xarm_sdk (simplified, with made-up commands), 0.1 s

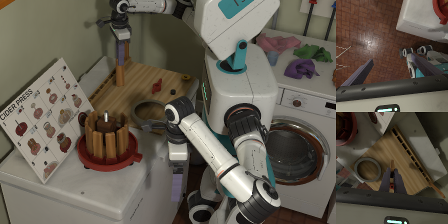R 453 -374 217, 0 -1 -100, 34 -94 1, 11. L 270 340 259, 0 0 -100, 0 -100 0, 128. Base. Camera 377 1271 1243, -6 -78 -62, -100 5 5
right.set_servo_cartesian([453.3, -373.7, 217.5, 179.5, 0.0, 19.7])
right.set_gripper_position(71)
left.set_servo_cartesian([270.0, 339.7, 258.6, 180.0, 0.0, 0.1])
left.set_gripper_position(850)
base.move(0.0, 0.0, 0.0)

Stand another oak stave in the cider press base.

right.set_servo_cartesian([452.1, -318.4, 217.5, 180.0, 0.0, 9.7])
right.set_gripper_position(0)
left.set_servo_cartesian([269.9, 339.7, 258.9, 179.9, -0.1, 0.1])
